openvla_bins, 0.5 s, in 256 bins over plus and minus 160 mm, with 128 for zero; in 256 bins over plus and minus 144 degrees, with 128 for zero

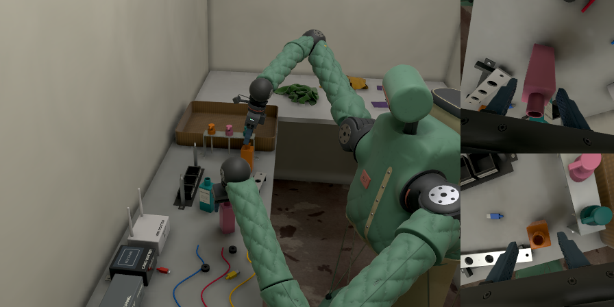R 71 -65 1708, -21 82 53, 22 -48 85, 63. L -10 172 1409, -12 58 81, -96 13 -23, 63. Camera 948, 0 -87 -50

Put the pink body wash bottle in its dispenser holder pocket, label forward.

128 128 128 128 128 128 148 128 128 128 128 128 128 84
